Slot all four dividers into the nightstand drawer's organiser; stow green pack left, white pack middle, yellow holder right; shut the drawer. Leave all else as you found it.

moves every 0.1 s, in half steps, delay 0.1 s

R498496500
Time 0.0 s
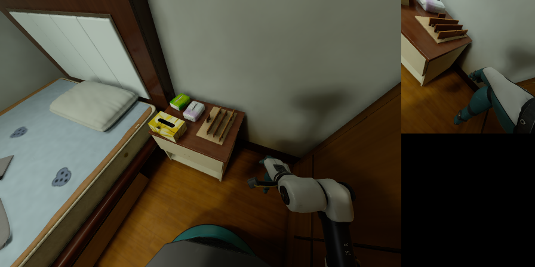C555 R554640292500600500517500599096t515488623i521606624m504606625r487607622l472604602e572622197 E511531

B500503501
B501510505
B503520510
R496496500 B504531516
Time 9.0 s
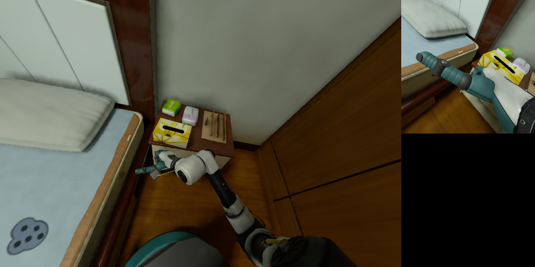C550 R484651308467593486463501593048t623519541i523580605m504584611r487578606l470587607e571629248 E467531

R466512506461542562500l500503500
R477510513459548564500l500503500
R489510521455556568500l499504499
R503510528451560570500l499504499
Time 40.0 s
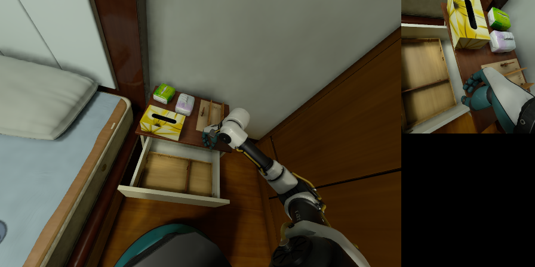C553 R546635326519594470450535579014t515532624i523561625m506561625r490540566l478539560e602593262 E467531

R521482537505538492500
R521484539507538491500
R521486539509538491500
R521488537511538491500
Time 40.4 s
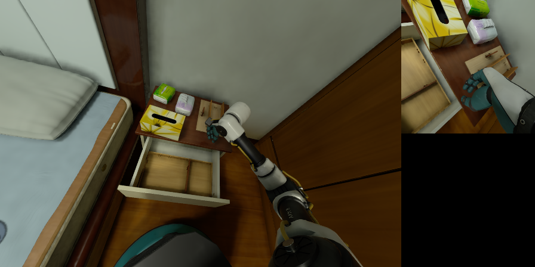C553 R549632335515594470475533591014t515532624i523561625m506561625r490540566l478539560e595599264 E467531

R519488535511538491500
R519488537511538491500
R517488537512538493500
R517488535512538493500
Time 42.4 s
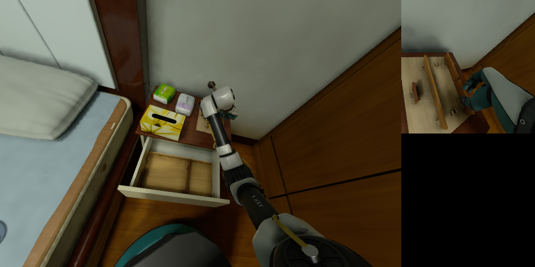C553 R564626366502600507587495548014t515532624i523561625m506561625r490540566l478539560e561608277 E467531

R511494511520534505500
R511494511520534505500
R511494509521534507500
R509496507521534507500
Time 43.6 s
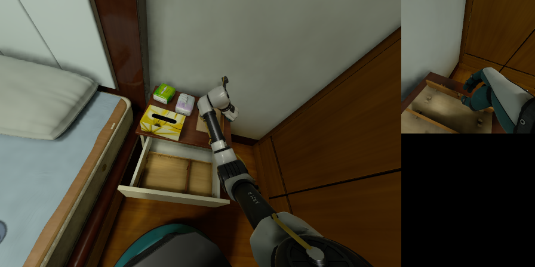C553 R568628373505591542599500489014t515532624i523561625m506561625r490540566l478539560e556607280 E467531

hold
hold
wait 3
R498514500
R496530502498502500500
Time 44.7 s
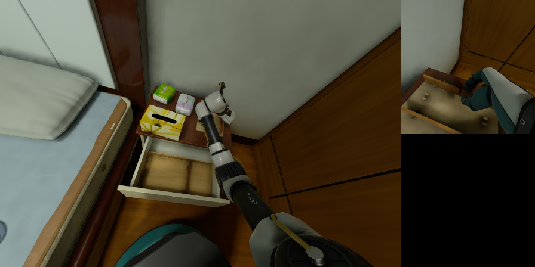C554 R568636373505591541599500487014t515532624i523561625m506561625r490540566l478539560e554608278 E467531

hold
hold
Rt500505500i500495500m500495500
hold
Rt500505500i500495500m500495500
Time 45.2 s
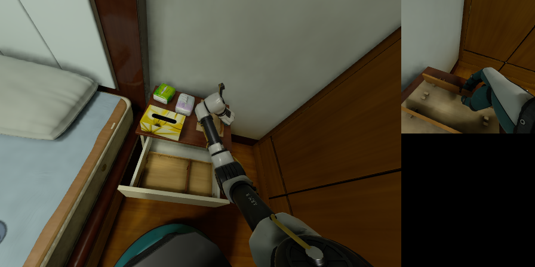C553 R568636373505591541599500487012t515533624i523560625m506560625r490540566l478539560e554609278 E467531

Rt499505500i500495500m500495500
Rt499505500i500495500m500495500
Rt499500500i500495500m500500499
Rt501505498i499498499m500498498
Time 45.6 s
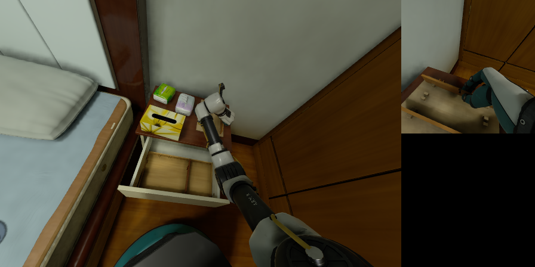C553 R568636373505591541599500487002t515538625i524554626m506555626r490540566l478539560e554609278 E467531

Rt501509496i499497498m500496497r500500497l501501498
R500492498t501510496
R500480498i499495498m500495498r500500497l501501497
R500468498r500500497l501500497
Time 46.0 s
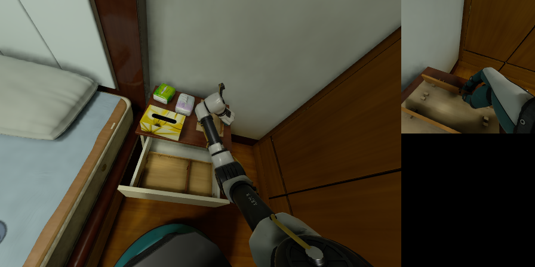C553 R568636373505591541599500487001t515539624i524555626m507555625r490540564l479540558e554608278 E467531

R500462500t501508498r500500497
R500454498r500500497l500500498
R500444498r500500497l500500498
R498448498
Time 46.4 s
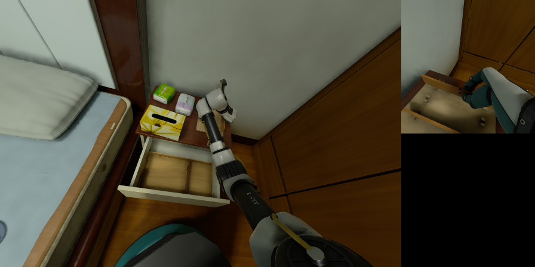C553 R568629373505591541599500487001t515538624i524554626m507555625r490540560l479540555e555607280 E467531

R498468498t501509497m499496499r500501497l500501498
hold
hold
Rr499501499l500501498 B499501500
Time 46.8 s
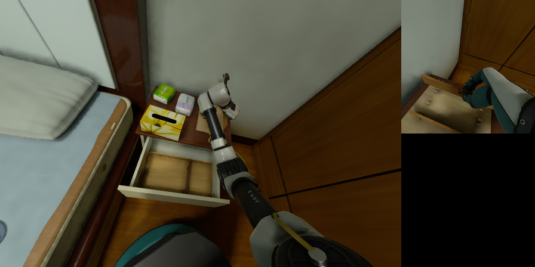C553 R568624373505591541599500487001t515539624i524554626m506555626r490540558l479541553e555606281 E467531

B494505497
B485513492
Rr500502499 B475522487
R500490494 B467531482
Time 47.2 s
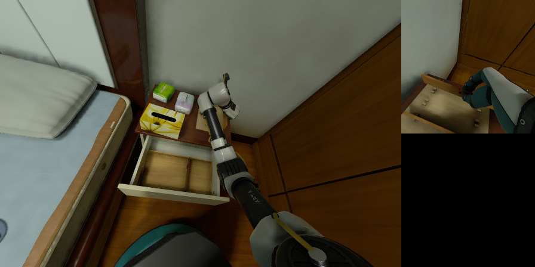C553 R572623375505591541599500488001t515539624i524554626m506555626r490541557l478542551e559604283 E467531

B460537478
B456540476
B455541477
B457540477
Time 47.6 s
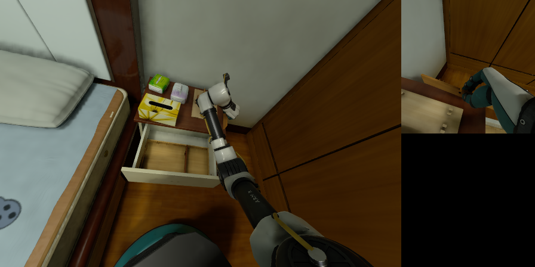C553 R571626372506591541599500486001t515539624i524554626m506555626r490543556l478542551e557609277 E467531

B462536479
B468530482
B476521487
B485512492
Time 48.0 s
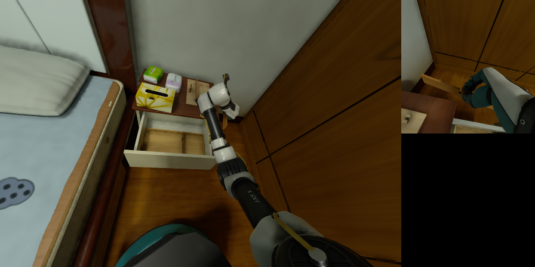C554 R571624374506591541599500486001t515539624i524554626m506555626r490543556l478542551e556606282 E467531

hold
hold
hold
hold
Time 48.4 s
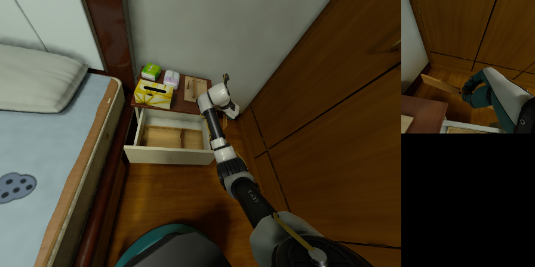C553 R571623380505591541599500488001t515539624i524554626m506555626r490543556l478542551e558604288 E467531

hold
hold
hold
hold
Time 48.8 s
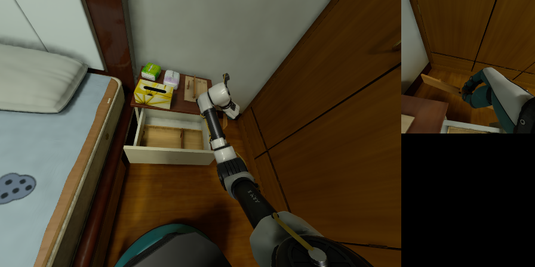C553 R571622379505591541599500488001t515539624i524554626m506555626r490543556l478542551e559604287 E467531

hold
R488498495498488502500
R474502494494474504500
R463504492492464505500
R459502491492460505500
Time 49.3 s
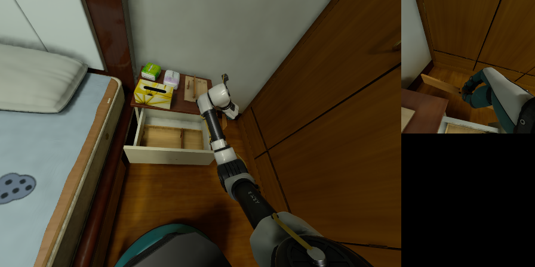C553 R569623378501592540600501496001t515539624i524554626m506555626r490543556l478542551e560605285 E467531

R459504489494460504500
R459504489496460504500
R459504489496458504500
R457504489496458504500
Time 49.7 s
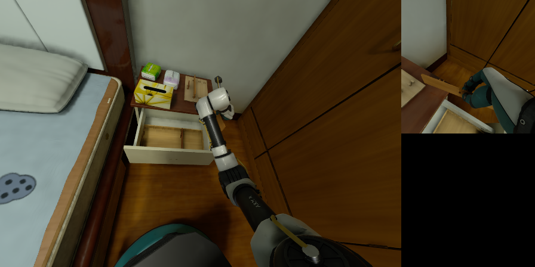C553 R560625376488593534597504523001t515539624i524554626m506555626r490543556l478542551e562609281 E467531

R457504489498460504500
R457504489498460504500
R455506489500458504500
R453506489502458506500
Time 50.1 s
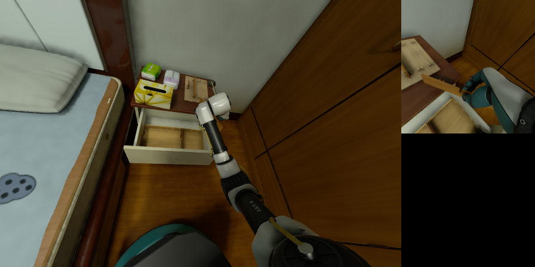C553 R550627373476594526585507552001t515539624i524554626m506555626r490543556l478542551e566612276 E467531

R451510489502460506500
R451510489502460506500
R447512489502458506500
R445516490504458506500
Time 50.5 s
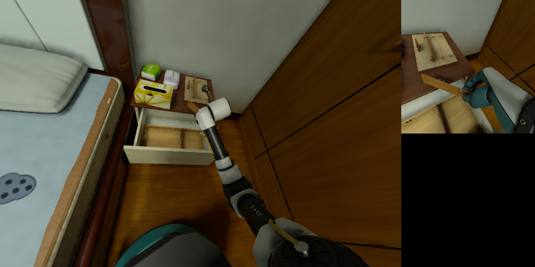C553 R540629370466592519567510574001t515539624i524555626m506555626r490543556l478542551e568613272 E467531

R439520492504458506500
R437526494504460506500
R430536497504460504500
R422546499504460504500
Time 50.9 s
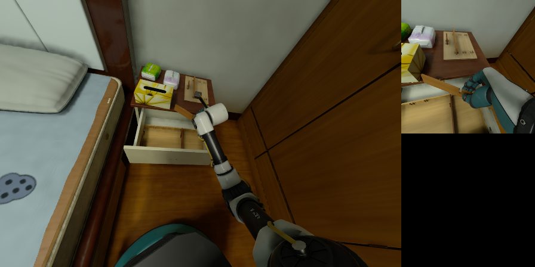C553 R528635368459591510542510590001t515539624i524555626m506555626r490543556l478542551e565616268 E467531

R412556504504462504500
R408564506506462502500
R408568506508466501500
R412572508510468499500
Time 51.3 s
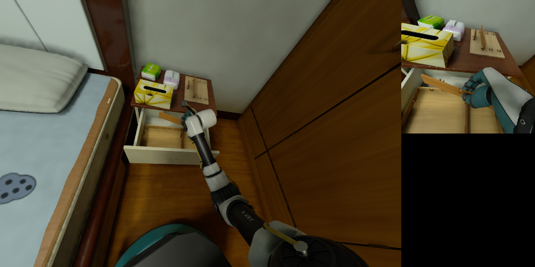C553 R513645367456590502520508598001t515539624i524555626m506555626r490543556l478542551e555618267 E467531

R423574511512472499500
R439572512512474497500t502508498i499494498m500495498
R462564508510482497500
R484550505506492500500
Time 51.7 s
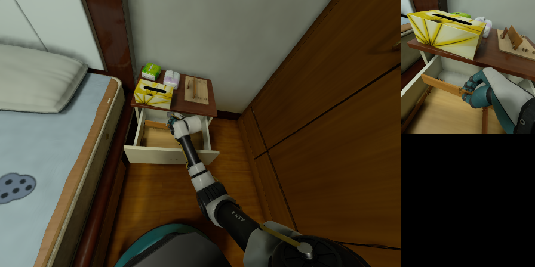C553 R497661369456590498499501600001t515539624i524554626m506555626r490543556l478542551e544618267 E467531

R496528500504498500500
hold
hold
hold
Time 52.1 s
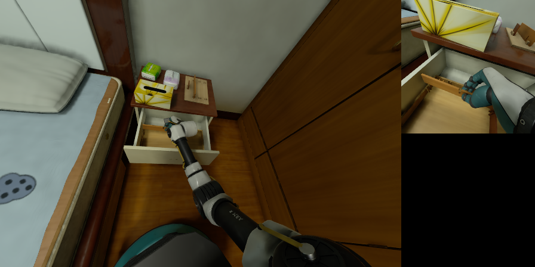C553 R495668369456590499495498600001t516538625i524554626m507554626r490543556l478542551e541617268 E467531

R502502498
R502510498502498498500
R502514498
R500512498
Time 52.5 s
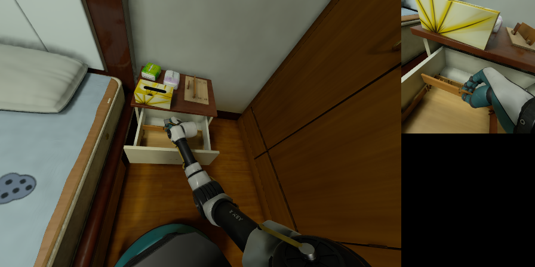C553 R495670369457590500494498600001t516538625i524554626m507554626r490543556l478542551e541617268 E467531

R504508500
R506506500
R506504500
R502504498500500498500
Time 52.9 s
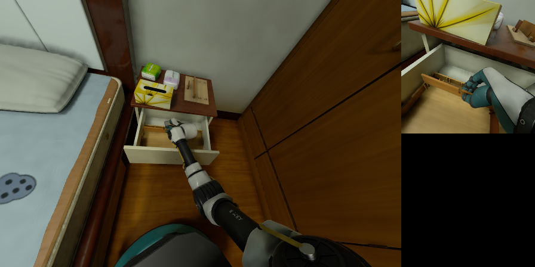C553 R496672369457590500494497600001t516538625i524554626m507554626r490543556l478542551e541617268 E467531

R500508498500500496500
R498512498500500494500
R498514498
R498514498
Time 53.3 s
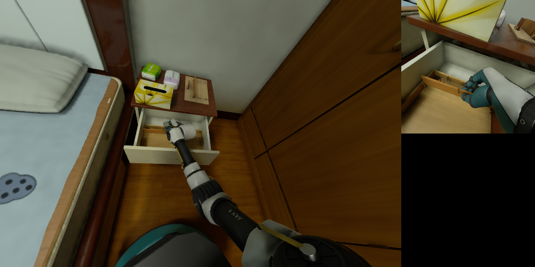C553 R496675369459591500494498600001t517538625i524554626m507554626r490543556l478542551e540617269 E467531

R500516498t499509497m499497498
R502518498
R502518498
R502516498
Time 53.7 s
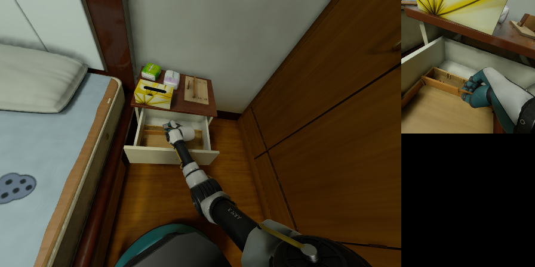C553 R496679369460592499494498600001t517538625i524554626m506554625r490543556l478542551e539616270 E467531

hold
R498498498
hold
hold
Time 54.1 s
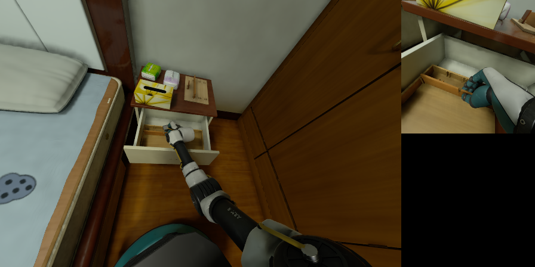C553 R496681369460592500494498600001t516538625i524554626m506554626r490543556l478542551e538616270 E467531

Rt499507498i499496499m500497499
Rt500502500i500499500m500499500
Rt500499500i500501500m500501500
Rt500497500i500503500m500503500
Rt500495499i500506500m500505499
R500496500t499494500i500508500m500506500r500500503l500499504
Rt499497500i500505500r500499504l500499503
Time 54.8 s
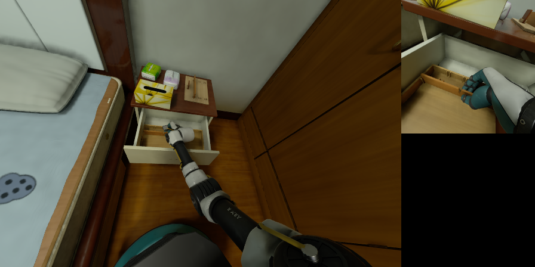C553 R495681369460592499494498600009t516534625i524558626m506558625r490543556l478542551e538616270 E467531

Rt499499500r500498507l501498506
R500492498i500499500l500499503
R500472498r500500503
R500450498r500500502l500500502
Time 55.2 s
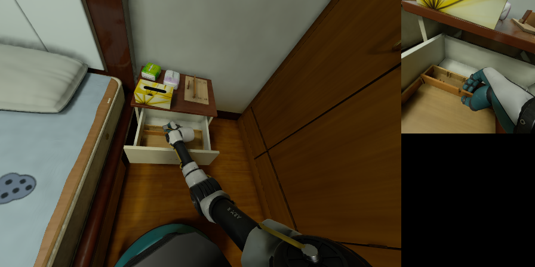C553 R496681369460592499494498600014t515532625i524561626m506561625r490541563l478539556e538616270 E467531

R500436500r500500502
R500438498r500499503
R500456498r500500502l501500502
Rr500499501
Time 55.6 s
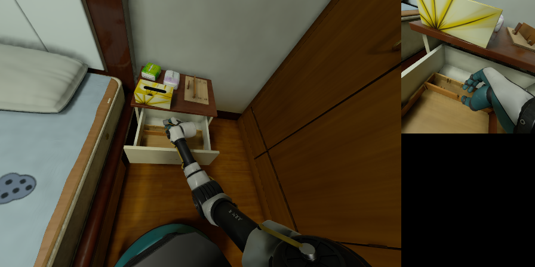C553 R496669369460592500494498600014t515532625i524561626m506561625r490541565l478539558e540617268 E467531

hold
hold
hold
R518470493492506503500
R535442486482512505500
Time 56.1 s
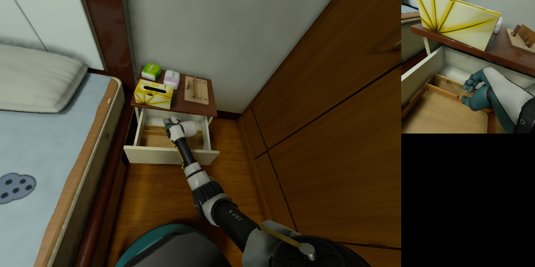C553 R496669369460592500494498600014t515532625i524561626m506561625r490540566l479539559e541617268 E467531

R549420479474516508500
R550412471470516506500
R550408469470516506500
R548406469470516504500
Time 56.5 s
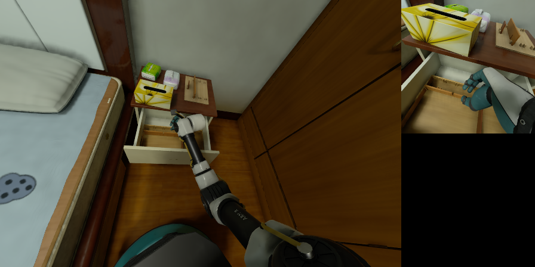C553 R505653365456589488505515599014t515532625i524561626m506561625r490540566l479539559e552617270 E467531

R546406473470514504500
R544400475470514502500
R539398479470512498500
R527396486470510498500
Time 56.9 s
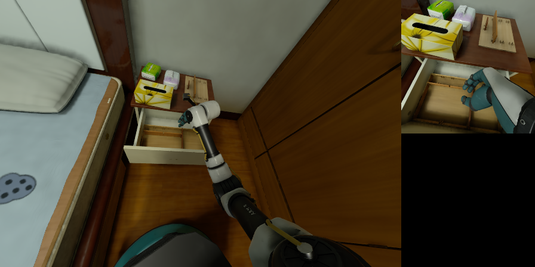C553 R515635360454585476515535593014t515532625i524561626m506561625r490540566l479539559e561612277 E467531

R506400504474506500500
R483408521480504503500
R460430537488500507500
R449452543497498510500
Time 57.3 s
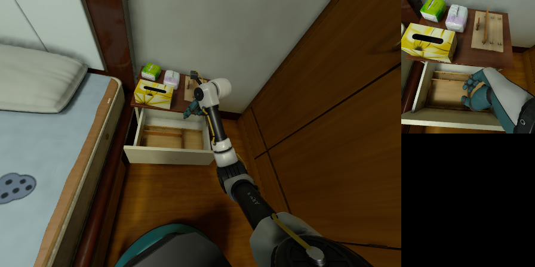C553 R515619360453581465519548586014t515532625i524561626m506561625r490540566l479539559e558605287 E467531

R462476531
hold
hold
hold
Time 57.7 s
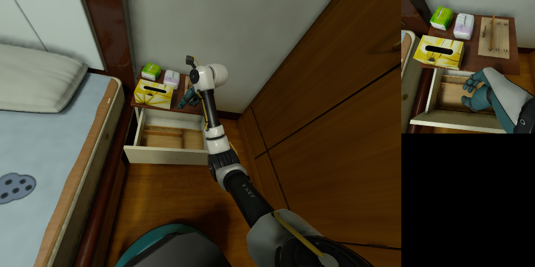C553 R508613366450578463516550585014t515532625i524561626m506561625r490540566l479539559e549600292 E467531

B502499502
B507495507
B515490515
B524485522
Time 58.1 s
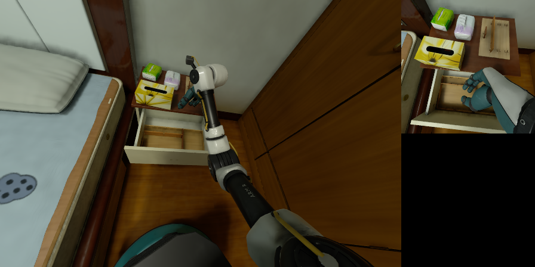C553 R506613367450579463515550585014t515532625i524561626m506561625r490540566l479539559e547600296 E467531

B531481528
B536478533
R500492496500500500500 B540475538
B542474540
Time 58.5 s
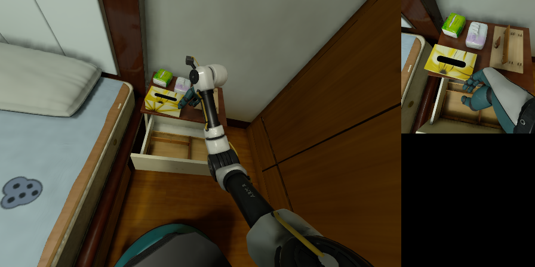C553 R503614374451578462514550585014t515532625i524561626m506561625r490540566l479539559e544601305 E467531

R500496498 B542474540
B541476538
B538477535
B533479531
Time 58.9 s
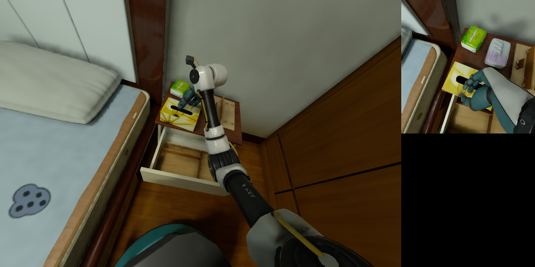C553 R502613369451578461513550585014t515532625i524561626m506561625r490540566l479539559e544600299 E467531

B526483526
B520488519
B512493511
hold
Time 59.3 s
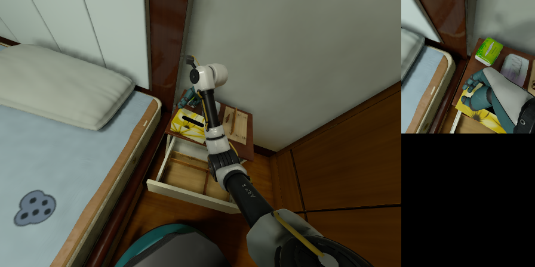C554 R507618364450578463516550585014t515532625i524561626m506561625r490540566l479539559e547605291 E467531

hold
hold
hold
hold
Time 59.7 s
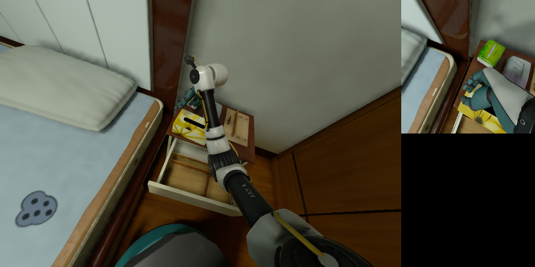C553 R507609365450578463516550585014t515532625i524561626m506561625r490540566l479539559e548597292 E467531

hold
hold
R528502504499510492500
R559510512499520486500
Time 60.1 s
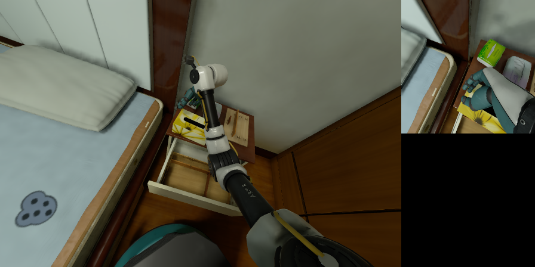C553 R507610366450578463516550585014t515532625i524561626m506561625r490540566l479539559e547597292 E467531

R581514517499528480500
R589514518499532478500
R589514516499534478500
R587514514499534478500
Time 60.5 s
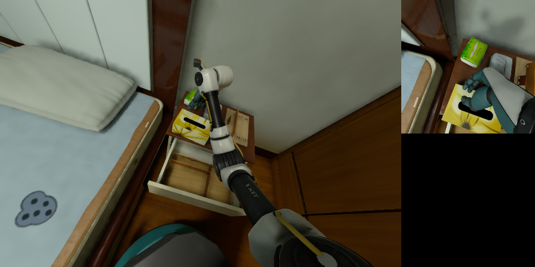C553 R523614371455585473540547579014t515532625i524561626m506561625r490540566l479539559e554596293 E467531

R585512513497534478500
R585510511497534478500
R583508511497534478500
R581506509499534480500
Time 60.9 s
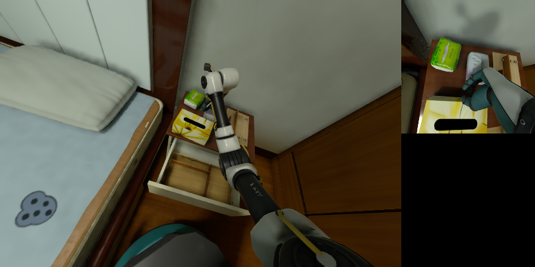C553 R540617375462591481563540566014t515532625i524561626m506561625r490540566l479539559e558594294 E467531

R579504507497534480500
R578504505497534480500
R576502503497534482500
R574500501499536482500
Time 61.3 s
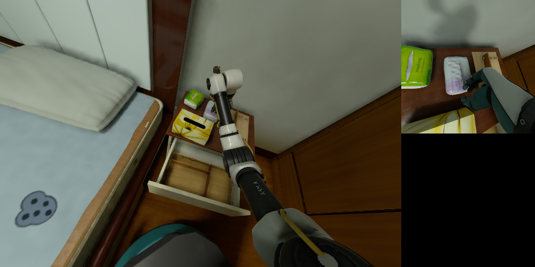C553 R554619378470594487580532551014t515532625i524561626m506561625r490540566l479539559e560592295 E467531

R570498499499536482500
R570500495497536482500
R566500494497536482500
R564498492499536484500
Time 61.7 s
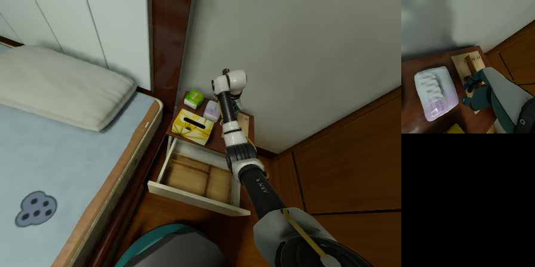C553 R571620380480598493594521526014t515532625i524561626m506561625r490540566l479539559e561588298 E467531

R559498490499536484500
R555498488499538484500
R547498489499538484500
R541496489501536486500
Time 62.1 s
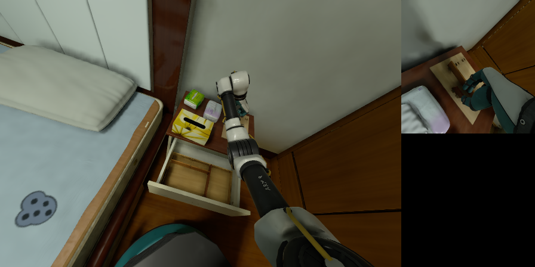C553 R583621379489599497599511501014t515532625i524561626m506561625r490540566l479539559e560584301 E467531

R533496490503534486500
R527498490503532486500
R518510493501524490500
R510522493500514494500
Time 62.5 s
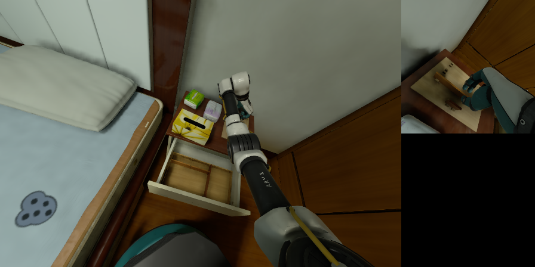C553 R590621379497600500598503480014t515532625i524561626m506561625r490540566l479539559e559581303 E467531

R504518494
hold
hold
hold
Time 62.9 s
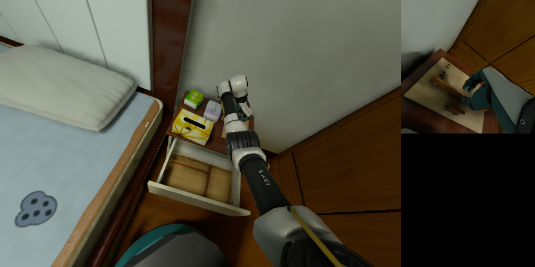C553 R591624378500600500597500474014t515532625i524561626m506561625r490540566l479539559e557580304 E467531

hold
hold
R498496494
hold
hold
R500494496
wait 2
R500512496
